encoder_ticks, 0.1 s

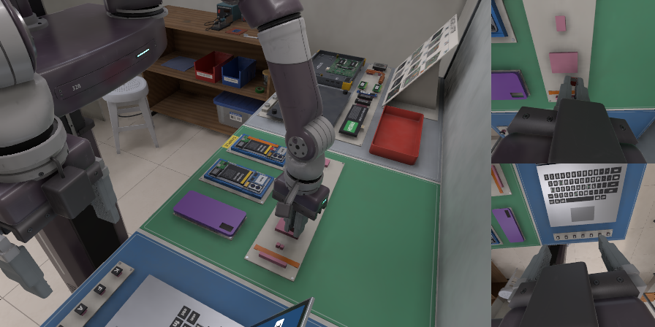R joints 22 13 26 128 0 13 -22, 299 -287 1065, 0 0 -100, 0 -100 0, 94. L joints -21 79 6 68 0 26 93, 504 15 851, 1 -1 -100, 95 -31 2, 12. Torso joints 867. Base. Camera 550 -417 1362, -27 73 -63, 93 37 2
2300,2200,2339,3510,2050,2192,1793,94,1806,2947,2112,2825,2050,2345,3109,12,867,0,0,2048

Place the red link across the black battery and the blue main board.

2300,2200,2339,3510,2050,2192,1795,94,1833,2869,2171,2944,2053,2255,2879,9,867,0,0,2048
